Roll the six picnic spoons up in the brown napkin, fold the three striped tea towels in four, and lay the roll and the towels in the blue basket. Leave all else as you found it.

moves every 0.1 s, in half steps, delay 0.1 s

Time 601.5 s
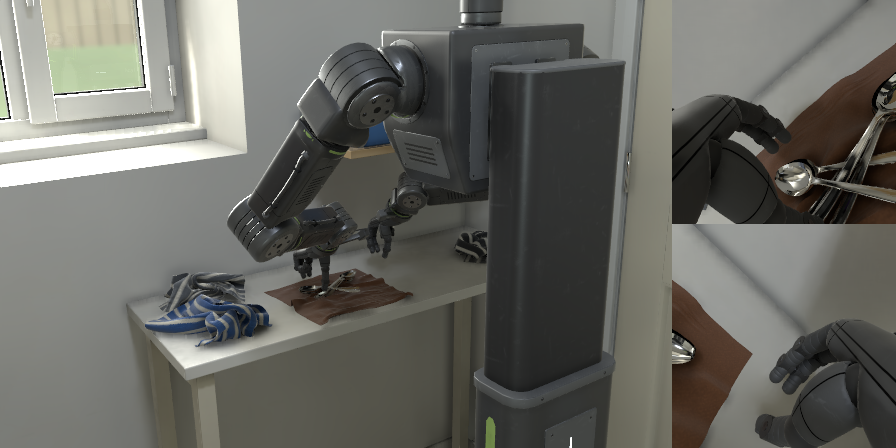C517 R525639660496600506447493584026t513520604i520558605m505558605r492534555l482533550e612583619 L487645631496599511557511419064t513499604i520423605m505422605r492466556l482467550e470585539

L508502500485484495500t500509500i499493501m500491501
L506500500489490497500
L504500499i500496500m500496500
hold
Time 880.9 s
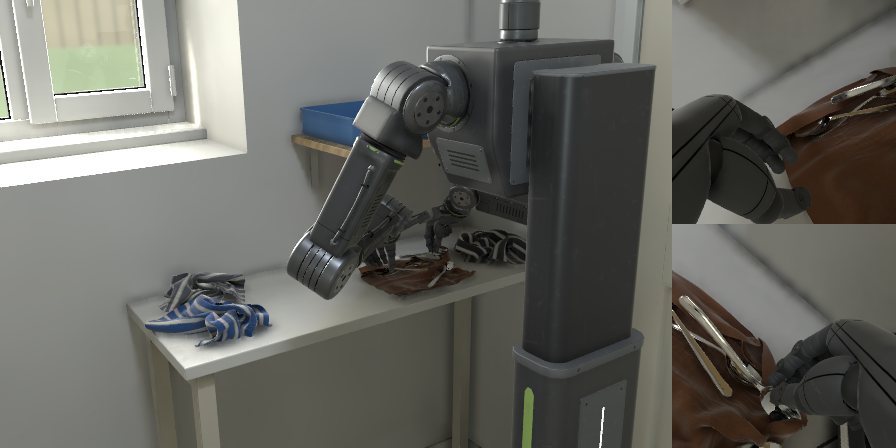C517 R560641664498600505459495591000t512544603i519554605m505556605r491536547l482535542e637606606 L528638634520595525548512413020t513477604i518444605m504444605r489444602l476442592e494601535

L514502498503494494500
L514502498503494494500
L513502496500494494500
L516502496500494494500
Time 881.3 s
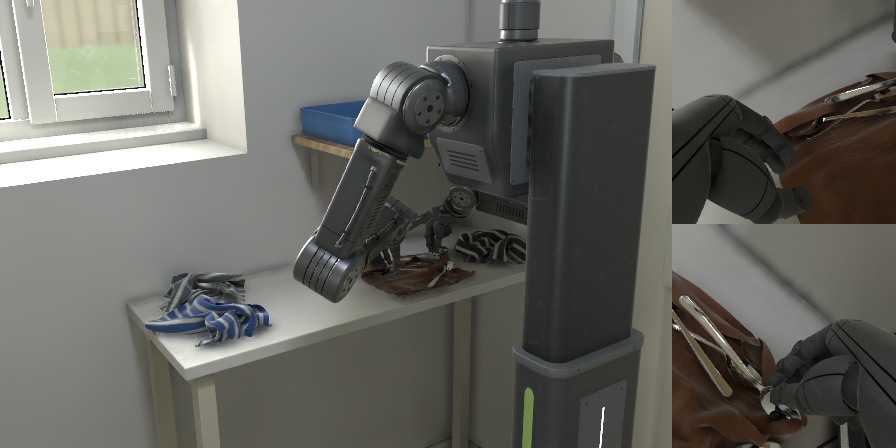C517 R560641664498600505459495591000t512544603i519554605m505556605r491536547l482535542e637606606 L530638634523594527551512415020t513477604i518444605m504444605r489444602l476442592e497603534

L516502496502494496500
L514504498502496496500
L514504498502496496500
L513504499500496497500
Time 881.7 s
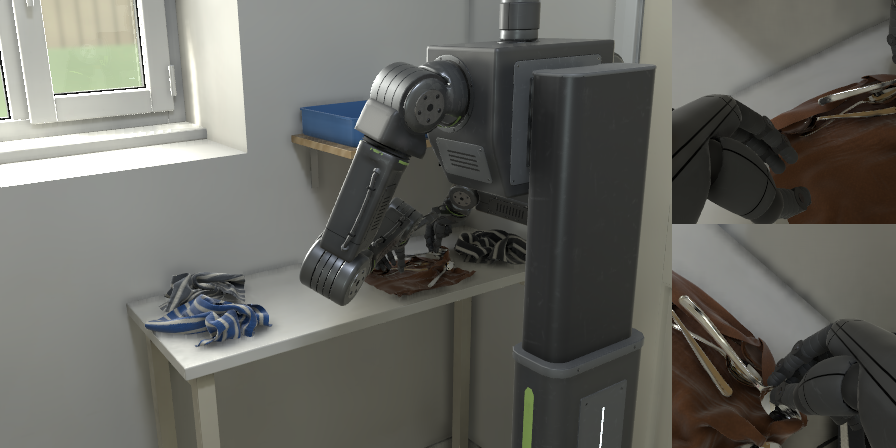C517 R560641664498600505459495591000t512544603i519554605m505556605r491536547l482535542e637606606 L533639633524593528554511416020t513477604i518444605m504444605r489444602l476442592e499604534

L514504500500496497500
L514504500502496496500
L516504499502496496500
L514502498502496496500
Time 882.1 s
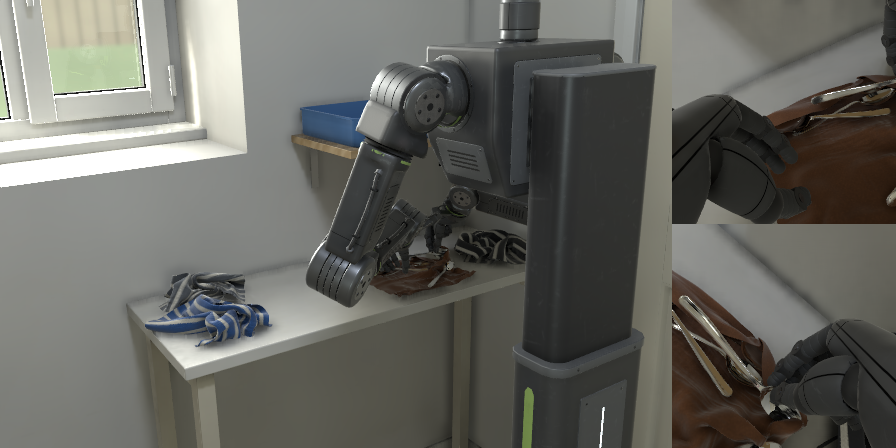C517 R560641664498600505459495591000t512544603i519554605m505556605r491536547l482535542e637606606 L535640634526592529556510418020t513477604i518444605m504444605r489444602l476442592e502605534

L514502498500496497500
L513504499500496497500
L514504500500496497500
L514504500500496497500
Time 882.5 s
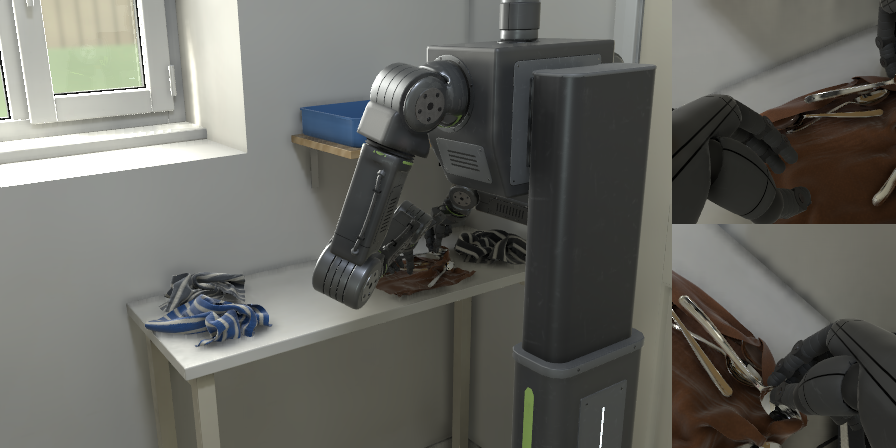C517 R560641664498600505459495591000t512544603i519554605m505556605r491536547l482535542e637606606 L538640634527592530558509419020t513477604i518444605m504444605r489444602l476442592e504606534

L514504500501496499500
L514504500501496499500
L514504500500496497500
L514504500502496496500
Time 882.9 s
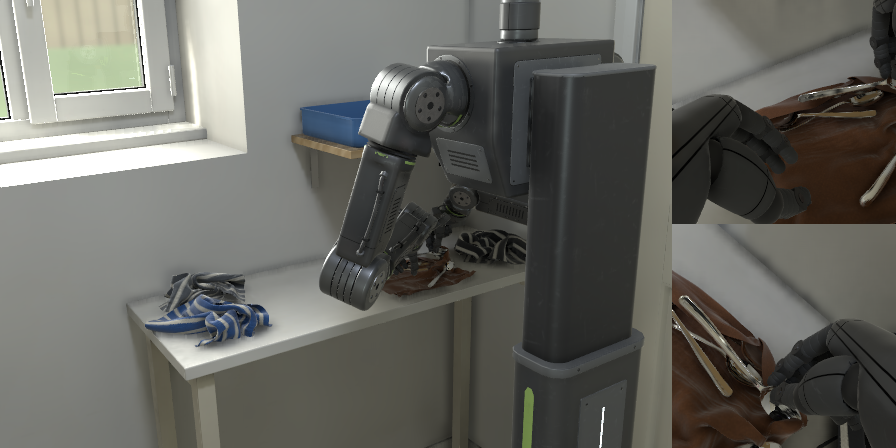C517 R560641664498600505459495591000t512544603i519554605m505556605r491536547l482535542e637606606 L540641634527591531560509421020t513477604i518444605m504444605r489444602l476442592e507607534

L513506502
L513506502500496497500
Rt502512495m500495499 L513504502500496497500
L514504500
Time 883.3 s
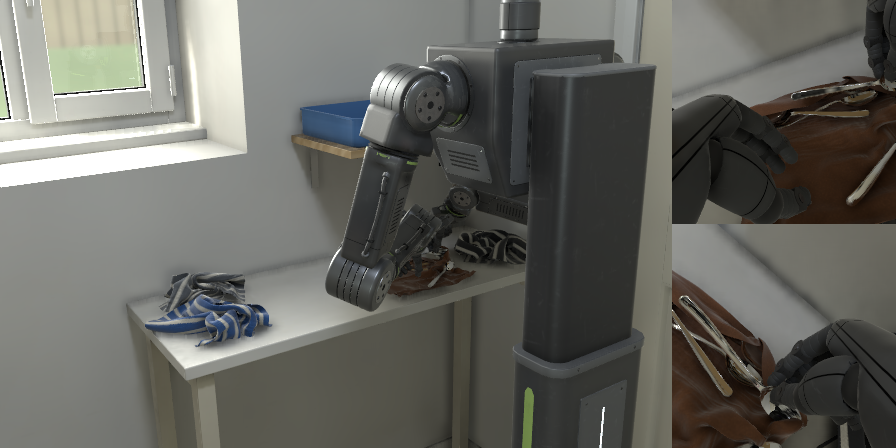C517 R560641664498600505459495591000t512544603i519554605m505556605r491536547l482535542e637606606 L542642635528591531562508422020t513477604i518444605m504444605r489444602l476442592e510608534

L514504500500496497500
L514504500
L511504500500496497500
L511504500
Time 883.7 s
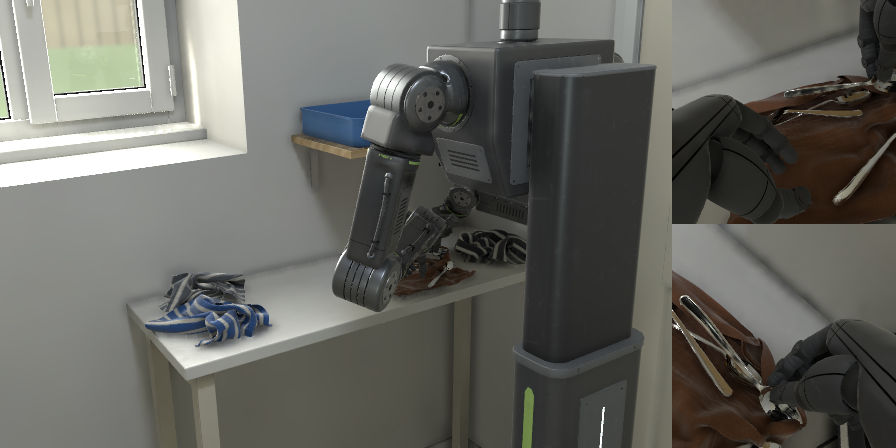C517 R560641664498600505459495591000t513545603i520554605m506556605r491536547l482535542e637606606 L545643635529590532564507423020t513477604i518444605m504444605r489444602l476442592e512608535

L511504500502496496500
L514504500
L514504500501496499500
L513506502501496499500
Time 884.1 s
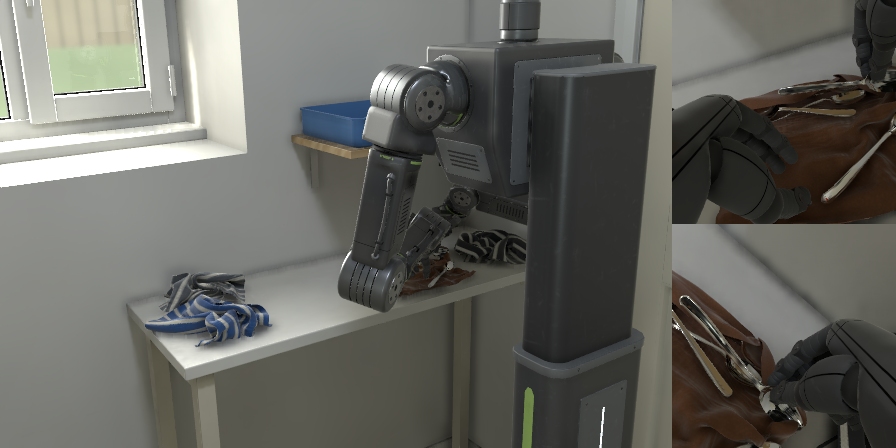C517 R560641664498600505459495591000t513545603i520554605m506556605r491536547l482535542e637606606 L547644636530589533565506425020t513477604i518444605m504444605r489444602l476442592e515609535

L511504500e505502506
Re504498507
hold
hold
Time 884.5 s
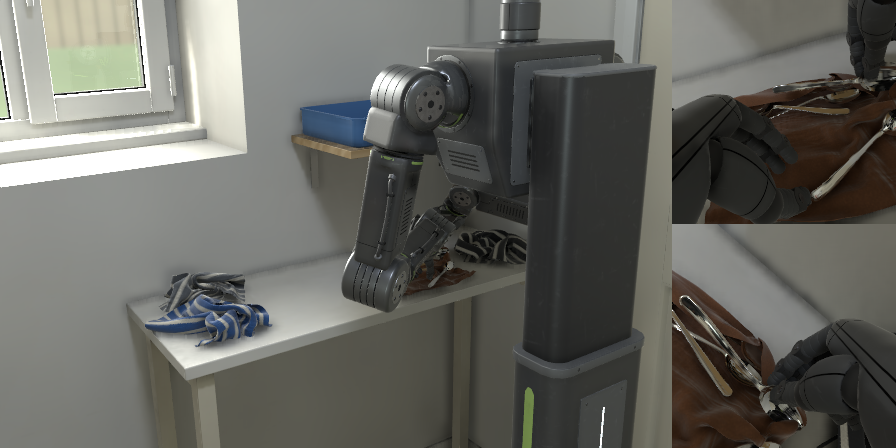C517 R560641664498600505460495591000t513545603i520554605m506556605r491536547l482535542e638606607 L548645636530589534567506426020t513477604i518444605m504444605r489444602l476442592e516609536

hold
L476488506503510497500t500501500i500499500m500499500r500499500
L452478513504518496500t500502500i500498500m500498500r500498500l501499500
L434472521507526493500
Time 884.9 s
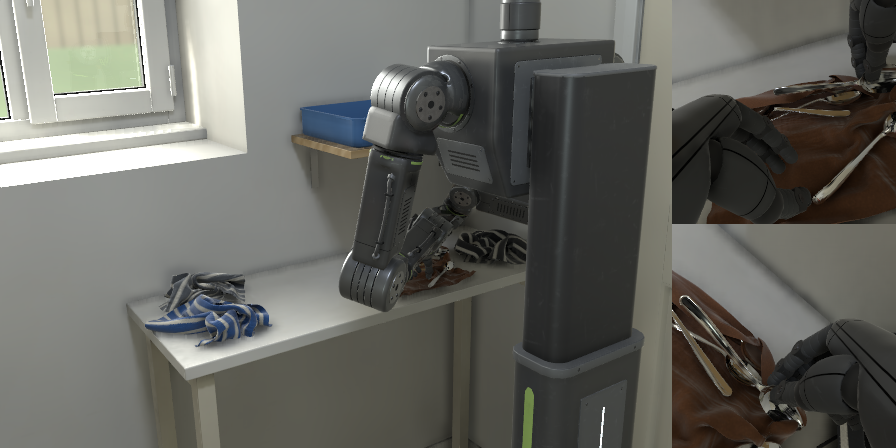C517 R560641664498600505459495591000t513545603i520554605m506556605r491536547l482535542e638606607 L547644637532589534565506424021t513477604i518444605m503444605r489443602l476442592e515609536

L437472527507528493500m500499500
L452476537506532492500
L468480547503536492500
L483486558502538493500
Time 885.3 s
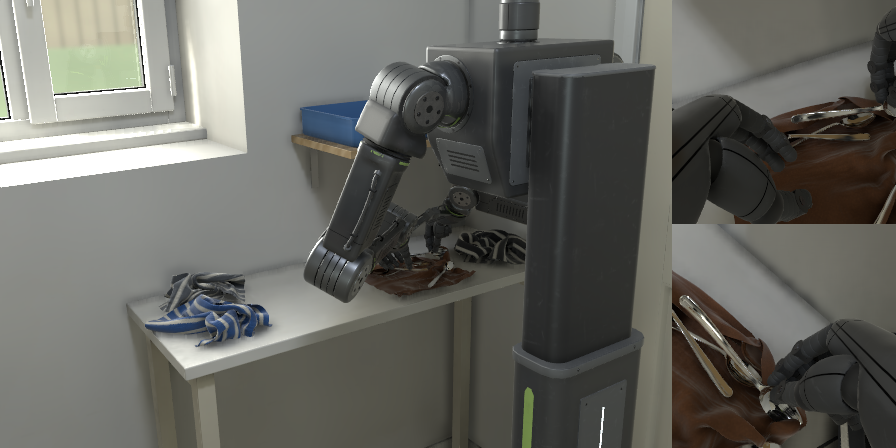C517 R560641664498600505459495591000t513545603i520554605m506556605r491536547l482535542e638606607 L537640642541586530551506414024t512479604i518442605m503442605r489442602l477441592e501604538

L488488563502538493500
L495492565502540493500
L498494562502538493500
L500500552500530494500
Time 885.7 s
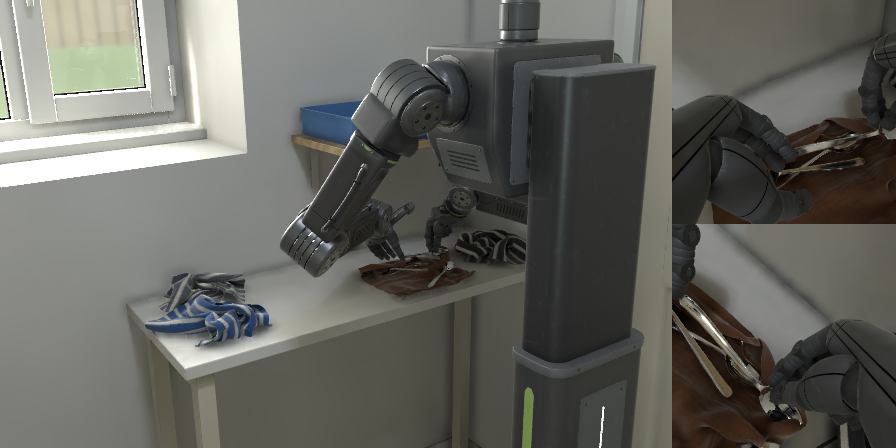C517 R560641664498600505460495591000t513545603i520554605m506556605r491536547l482535542e638606607 L536638653551584520529505405024t513479604i518442605m503442605r489442602l477441592e491597551

L502506542502520496500e483458566
L506514530500512497500e499476548
L509518521e509490533
L514522515500502500500e518502522
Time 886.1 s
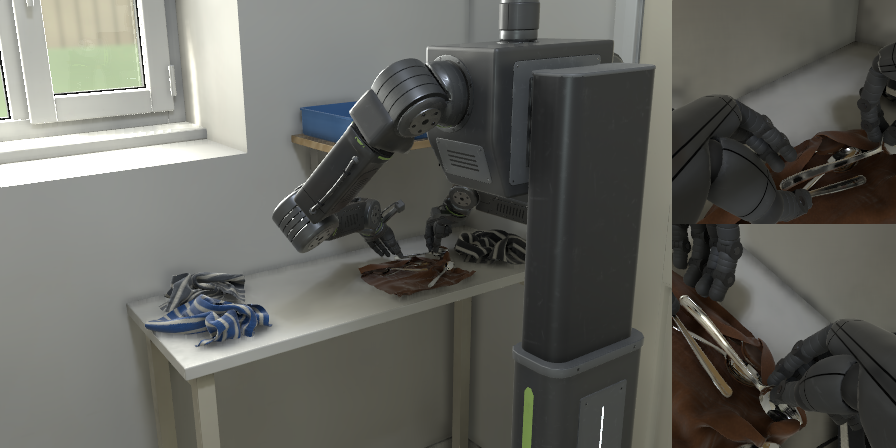C517 R560641664498600505459495591000t513545603i520554605m506556605r491536547l482535542e638606607 L536639660555582514518505402024t513479604i518442605m503442605r489442602l477441592e487590562

L512524510
hold
L504508502
hold
